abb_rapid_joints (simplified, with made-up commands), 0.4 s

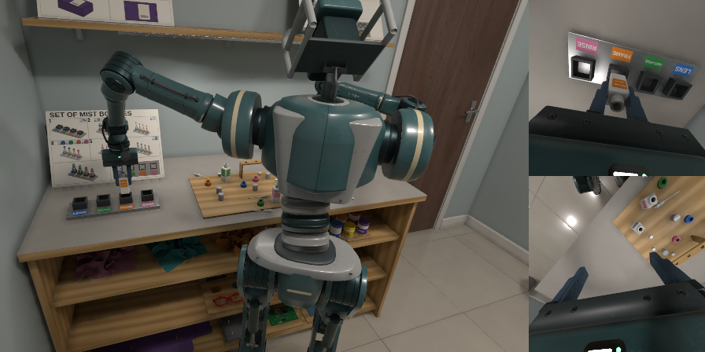R joints 92 14 -80 96 -87 100 -98, 416 3 256, 0 0 -100, 0 100 0, 110. L joints 25 116 -78 90 125 -45 -6, 166 663 93, 0 0 -100, -52 86 0, 29. Torso joints 442. Base. Camera -767 36 663, 89 11 -44, 17 -98 8
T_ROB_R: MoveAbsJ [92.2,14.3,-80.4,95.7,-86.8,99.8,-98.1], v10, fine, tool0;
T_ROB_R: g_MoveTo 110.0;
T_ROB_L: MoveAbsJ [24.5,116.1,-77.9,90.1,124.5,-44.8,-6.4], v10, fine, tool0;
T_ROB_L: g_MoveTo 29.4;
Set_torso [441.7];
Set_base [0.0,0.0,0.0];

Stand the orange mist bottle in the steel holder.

T_ROB_L: MoveAbsJ [24.0,114.9,-78.5,89.8,123.7,-43.4,-5.6], v30, fine, tool0;
T_ROB_L: g_MoveTo 0.9;
Set_base [-0.2,0.0,0.0];
